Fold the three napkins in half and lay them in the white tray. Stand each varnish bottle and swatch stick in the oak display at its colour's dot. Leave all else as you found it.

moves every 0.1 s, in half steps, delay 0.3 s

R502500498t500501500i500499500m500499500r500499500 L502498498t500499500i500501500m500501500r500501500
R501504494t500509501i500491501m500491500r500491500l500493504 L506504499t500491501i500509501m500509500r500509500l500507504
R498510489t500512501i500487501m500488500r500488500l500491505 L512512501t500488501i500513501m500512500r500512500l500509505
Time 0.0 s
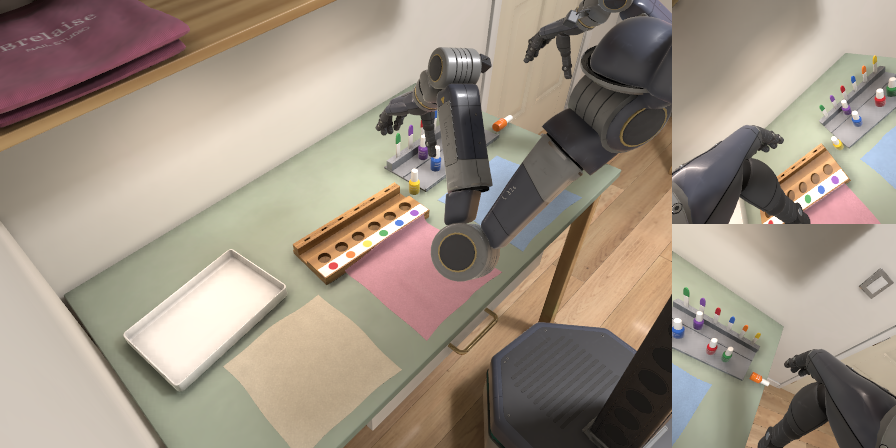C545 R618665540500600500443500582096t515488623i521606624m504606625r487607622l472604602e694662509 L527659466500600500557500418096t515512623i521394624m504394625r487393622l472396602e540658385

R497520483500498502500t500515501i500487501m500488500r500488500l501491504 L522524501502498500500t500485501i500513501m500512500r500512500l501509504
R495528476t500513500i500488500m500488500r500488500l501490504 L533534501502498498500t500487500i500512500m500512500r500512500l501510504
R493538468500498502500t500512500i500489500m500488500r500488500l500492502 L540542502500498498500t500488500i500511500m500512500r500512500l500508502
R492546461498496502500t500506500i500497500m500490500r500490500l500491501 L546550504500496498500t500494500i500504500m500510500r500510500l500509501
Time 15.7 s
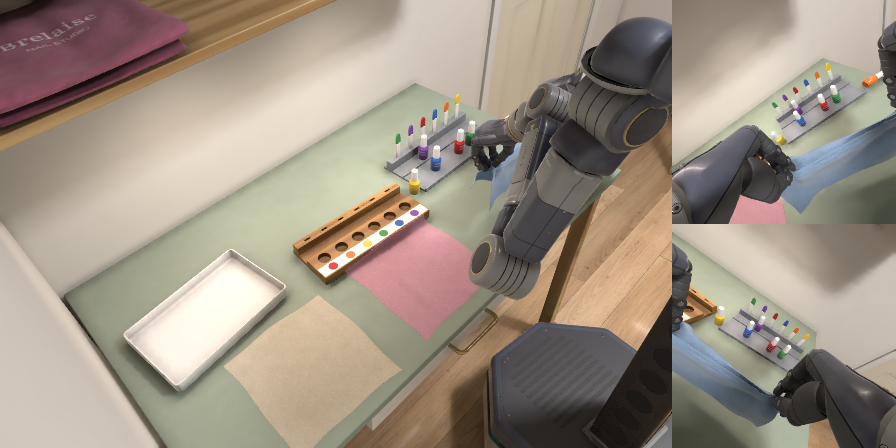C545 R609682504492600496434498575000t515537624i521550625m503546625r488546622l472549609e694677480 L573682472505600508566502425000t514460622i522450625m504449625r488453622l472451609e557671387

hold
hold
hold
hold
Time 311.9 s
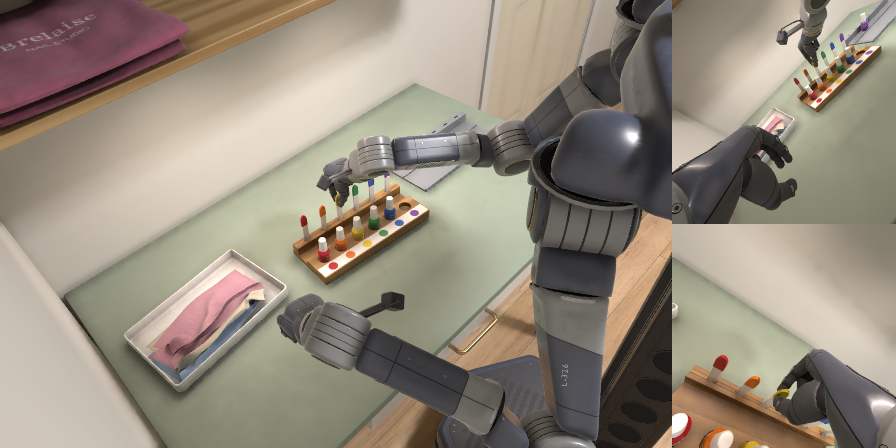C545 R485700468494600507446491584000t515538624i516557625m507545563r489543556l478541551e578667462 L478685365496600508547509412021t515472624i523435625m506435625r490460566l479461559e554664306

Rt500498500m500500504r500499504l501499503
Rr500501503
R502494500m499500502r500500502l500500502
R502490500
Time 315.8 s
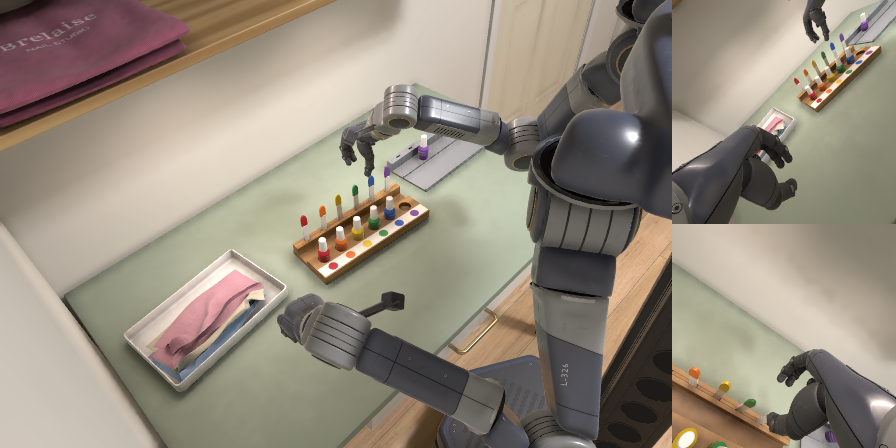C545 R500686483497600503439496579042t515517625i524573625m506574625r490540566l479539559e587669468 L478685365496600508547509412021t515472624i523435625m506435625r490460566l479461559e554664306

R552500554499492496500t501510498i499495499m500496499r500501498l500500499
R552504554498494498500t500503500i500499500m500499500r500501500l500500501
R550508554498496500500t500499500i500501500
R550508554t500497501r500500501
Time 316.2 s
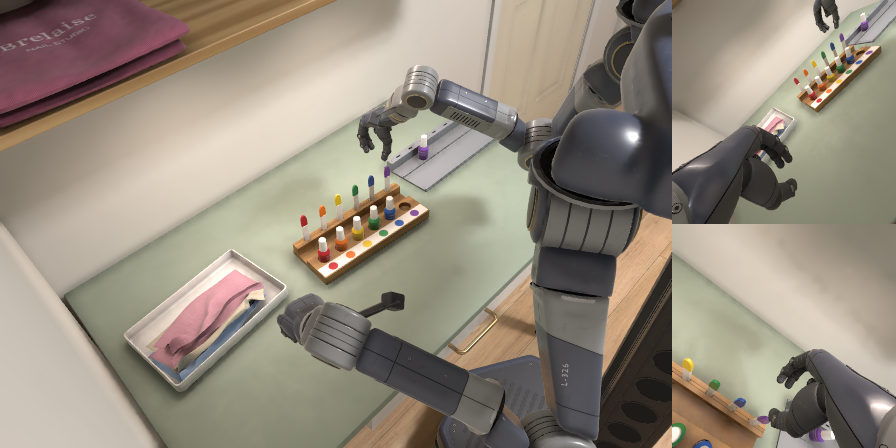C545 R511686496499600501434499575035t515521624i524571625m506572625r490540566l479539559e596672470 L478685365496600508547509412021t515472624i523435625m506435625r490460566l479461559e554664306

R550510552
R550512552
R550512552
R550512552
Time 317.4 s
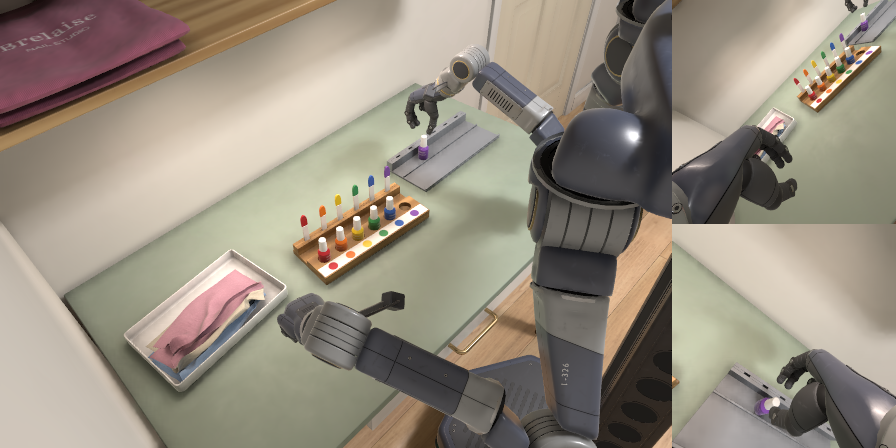C545 R542696530500600500432500573033t515523625i523570625m506571625r490541566l479539560e613677466 L478685365496600507547509412021t515472624i523435625m506435625r490460566l479461559e554664306

R500526498
hold
R502502500
hold
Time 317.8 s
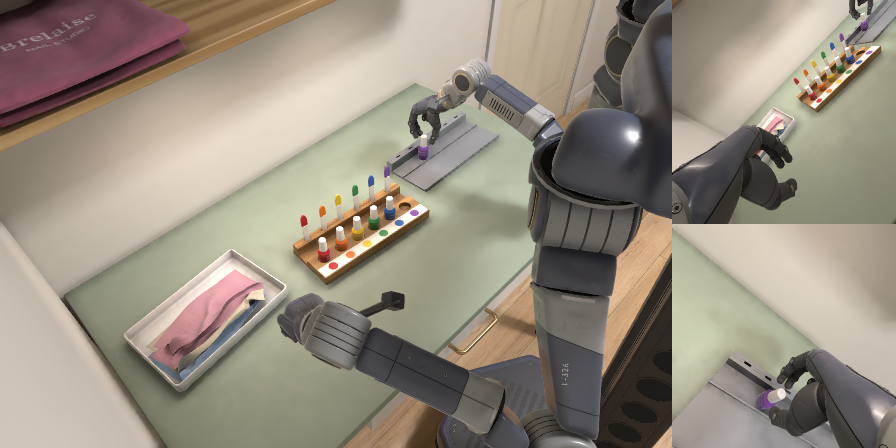C545 R543705531500600500432500574033t515523625i523570625m506571625r490541566l479539560e615678462 L478685365496600507547509412021t515472624i523435625m506435625r490460566l479461559e554664306

hold
Rt500506499i500497500m500497500
R500498500t500506499i500496500m500496500
Rt500505500i500496500m500496500
Rt500503500i500496500m500496500
Rt500503500i500496500m500496500
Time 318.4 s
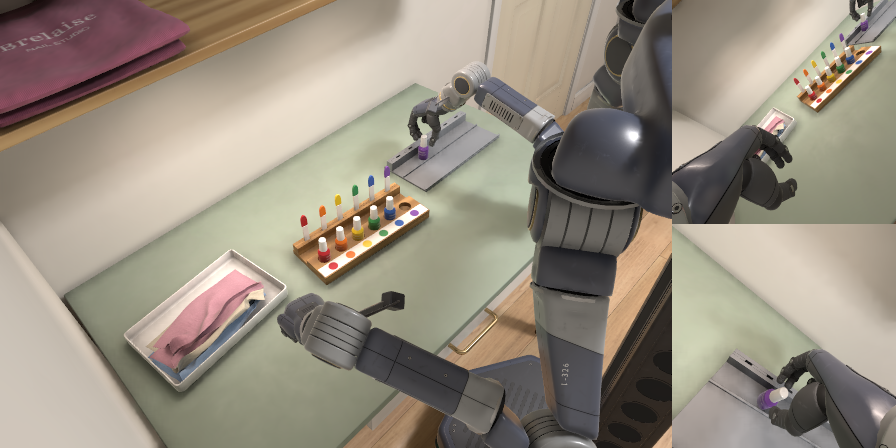C545 R543706531500600500432500574031t515524624i523570625m506570625r490541566l479539560e615679461 L478685365496600507547509412021t515472624i523435625m506435625r490460566l479461559e554664306

Rt500503500i500496500m500496500
Rt500503500i500496500m500496500
Rt500503500i500496500m500496500
Rt500503500i500496500m500496500
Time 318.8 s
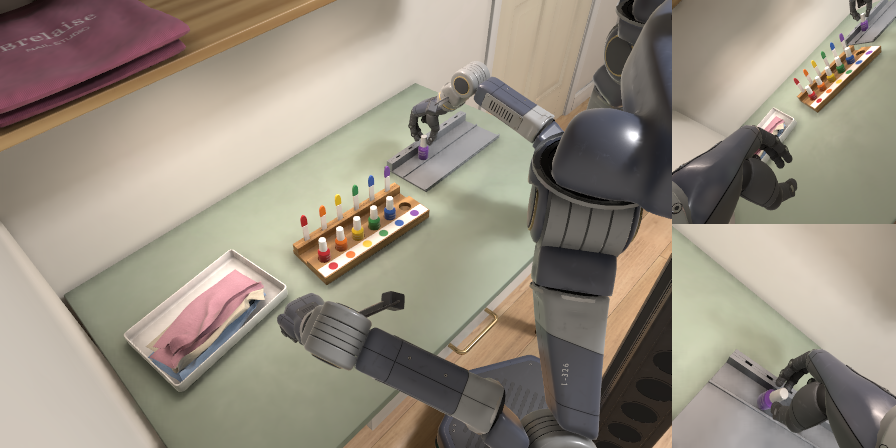C545 R543706532500600500432500574020t515530624i523564625m506564625r490541566l479539560e615678462 L478685365496600507547509412021t515472624i523435625m506435625r490460566l479461559e554664306

Rt499503500i500495500m500496500
R502500500t499499500i500501500m500498500
Rt500506498i499498499m500498499r500500499l500500499
Rt501513496i499495498m500496498r500500497l500500497
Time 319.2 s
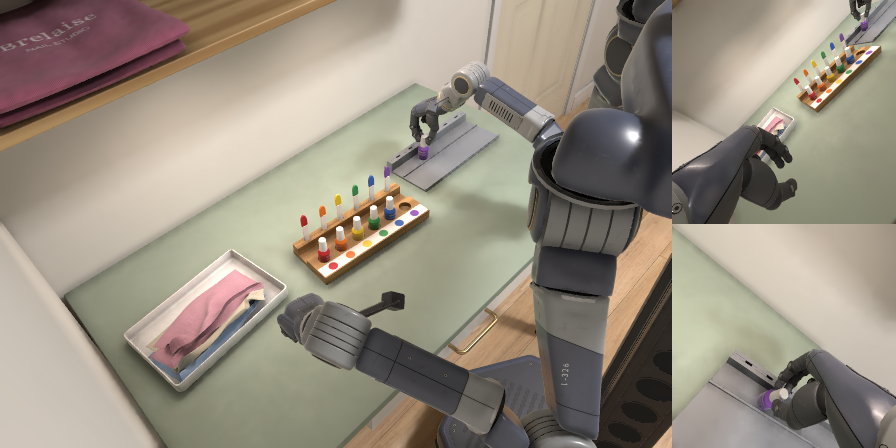C545 R543706532500600500432500574012t516533624i524560625m506560625r490541566l479539560e615678462 L478685365496600507547509412021t515472624i523435625m506435625r490460566l479461559e554664306

Rt502515495i499493498m500495497l501500497
Rt501510497i499495498r500500497
Rt501511497i499494498r500500497l501501498
Rm500494498l501500498
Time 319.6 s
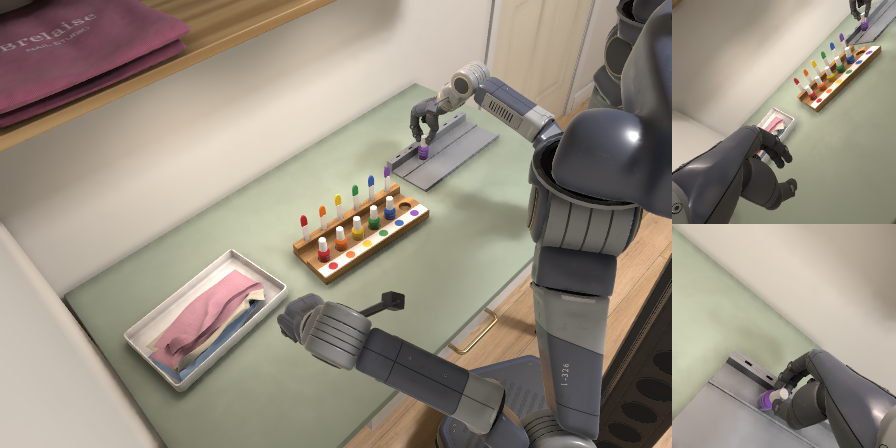C545 R543706532500600500432500574010t515534624i523559625m506558625r490541565l478540559e615678462 L478685365496600507547509412021t515472624i523435625m506435625r490460566l479461559e554664306

Rr500500497l500500498
Rt501512496l500500498
R500500498i499493498r500501497l500500498
Rm499494497l500501498
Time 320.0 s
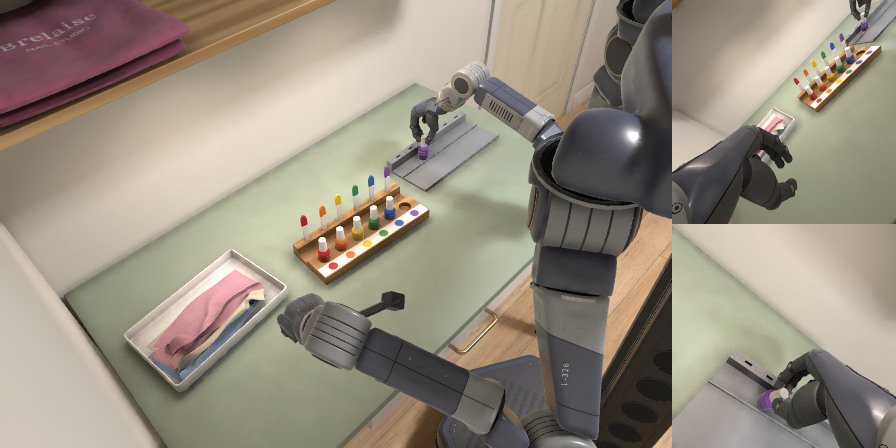C545 R543706532500600500432500574009t515535624i524559625m506558625r490540561l479540555e615678462 L478685365496600507547509412021t515472624i523435625m506435625r490460566l479461559e554664306

Rt501513496r500501498l500501498
Rr500501498
Rm500494497l500501499
R502494500t502514495i498493497r500501499l500501499e504498509
R502486498
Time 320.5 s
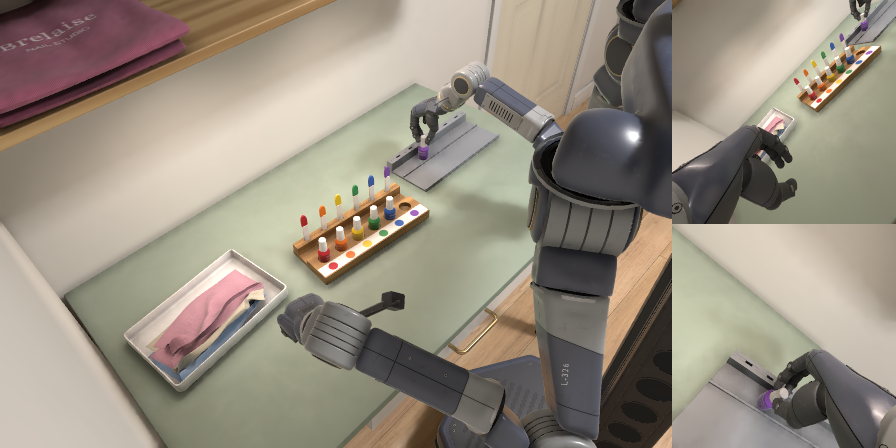C545 R543706531500600500432500574008t515535624i524558625m506558625r490541557l478541552e615678462 L478685365496600507547509412021t515472624i523435625m506435625r490460566l479461559e554664306

R502472498i498492497m500493497r499501499
R501460496t501514495
R499456484t501515495
R495460464500498500500
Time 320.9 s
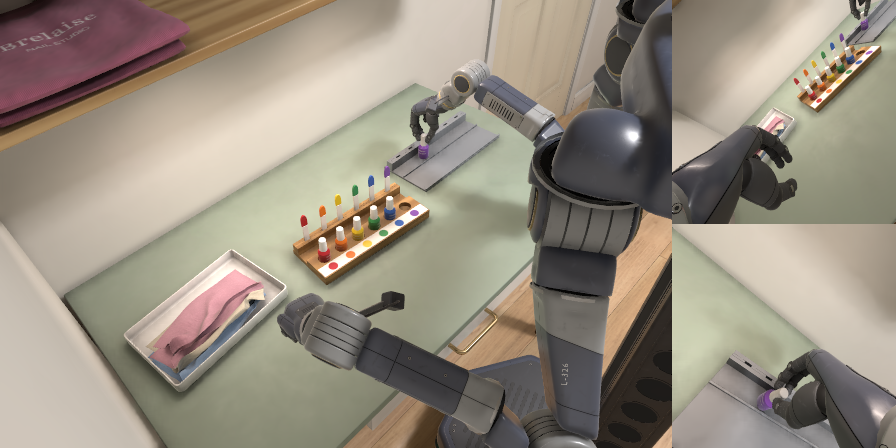C545 R543705531500600500432500574008t516535624i524559625m506558625r490542556l478542551e615678463 L478685365496600507547509412021t515472624i523435625m506435625r490460566l479461559e554664306

R491472447
R489488438502498500500
R487496434502496502500
R488498432500496502500
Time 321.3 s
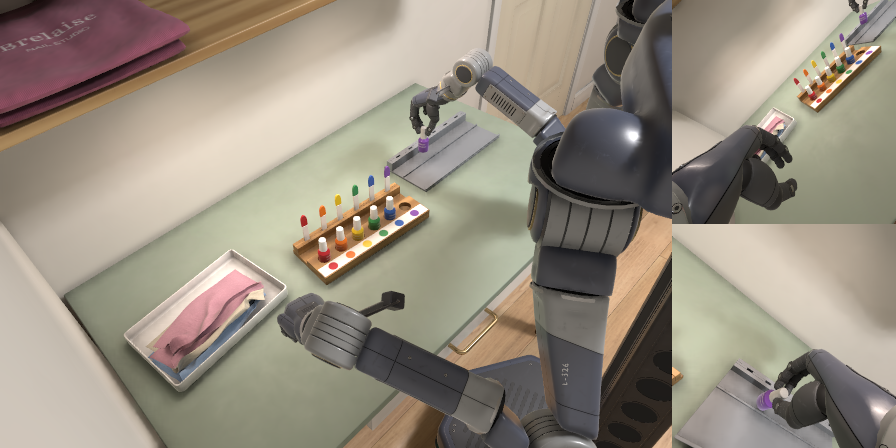C545 R542696526500600500432500573008t516535624i524559625m506558625r489543556l478542551e615678463 L478685365496600507547509412021t515472624i523435625m506435625r490460566l479461559e554664306

R488500432500496500500
R487500434502496500500
R487498434502496502500
R487498434
